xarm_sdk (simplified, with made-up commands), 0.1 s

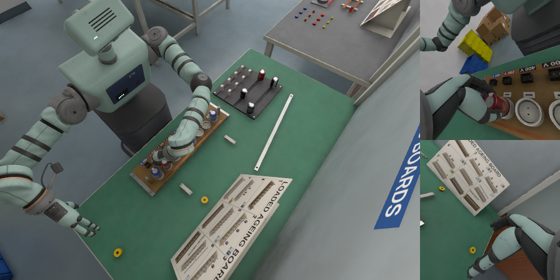R 501 -422 230, 0 0 -100, 100 0 0, 81, tips 13 -10 103, 18 89 104, 3 90 105. L 480 -134 70, 0 0 -100, 72 70 0, 28, tips 12 -17 104, 20 -58 105, 5 -59 105. Base. Camera 835 -226 832, -32 34 -89, 77 64 -3
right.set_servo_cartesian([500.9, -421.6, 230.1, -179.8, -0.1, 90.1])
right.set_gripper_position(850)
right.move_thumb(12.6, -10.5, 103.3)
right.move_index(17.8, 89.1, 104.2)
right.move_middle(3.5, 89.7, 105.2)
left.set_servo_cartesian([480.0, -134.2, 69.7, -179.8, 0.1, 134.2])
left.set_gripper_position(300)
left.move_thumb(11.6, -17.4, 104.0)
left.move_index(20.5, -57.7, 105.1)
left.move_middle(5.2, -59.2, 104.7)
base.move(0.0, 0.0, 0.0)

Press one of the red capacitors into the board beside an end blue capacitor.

right.set_servo_cartesian([501.2, -421.8, 230.3, -179.8, 0.0, 90.1])
right.move_thumb(12.6, -10.3, 103.3)
right.move_index(17.8, 89.0, 104.3)
right.move_middle(3.4, 89.6, 105.3)
left.set_servo_cartesian([480.3, -133.1, 77.9, -179.8, 0.1, 134.2])
left.set_gripper_position(318)
left.move_thumb(11.6, -17.0, 104.1)
left.move_index(20.5, -59.2, 105.1)
left.move_middle(5.4, -60.7, 104.7)
